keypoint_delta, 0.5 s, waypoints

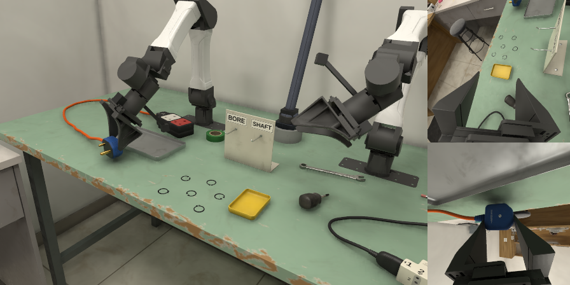R -262 405 885, -63 71 -33, 59 15 -80, 57. L 191 266 696, -79 62 -4, 36 50 79, 75. Camera 458, 1 41 91, 100 -2 0

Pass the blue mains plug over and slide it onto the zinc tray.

R538415518578526393618489455 L386472526526512514476475595
